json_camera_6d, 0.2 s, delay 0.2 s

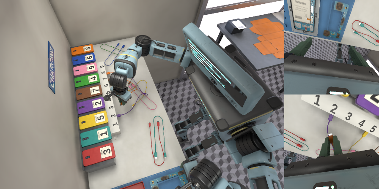R -116 45 987, -1 54 84, -80 -50 32, 11. L 190 355 680, 0 54 84, -27 -81 52, 110. Base. Camera 1857, 0 -53 -85
{"right": {"position": [-0.116, 0.045, 0.987], "rotation": [-0.596, 0.672, -0.439, -0.803, -0.503, 0.321], "gripper": 0.011}, "left": {"position": [0.190, 0.355, 0.680], "rotation": [-0.962, 0.229, -0.150, -0.274, -0.810, 0.518], "gripper": 0.110}, "base": [0.000, 0.000, 0.000]}

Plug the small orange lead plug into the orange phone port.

{"right": {"position": [-0.147, -0.043, 0.999], "rotation": [-0.808, 0.496, -0.318, -0.589, -0.682, 0.434], "gripper": 0.000}, "left": {"position": [0.190, 0.354, 0.680], "rotation": [-0.962, 0.229, -0.150, -0.274, -0.810, 0.519], "gripper": 0.110}, "base": [0.000, 0.000, 0.000]}
